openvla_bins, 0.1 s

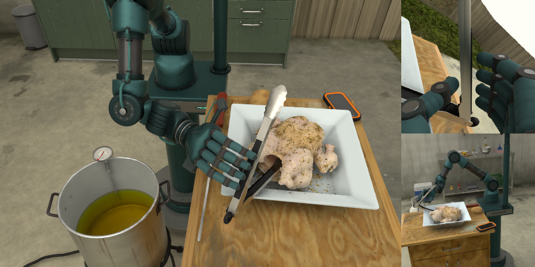R 89 74 678, 73 45 -52, -50 -17 -85, 21, tips 0 -21 144, 35 18 147, 12 18 147, -12 17 147, -35 17 146. Camera 1534, -3 -74 -67

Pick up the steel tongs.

128 128 128 128 128 128 26 128 130 127 128 128 128 128 128 128 128 128 128 128 128 128
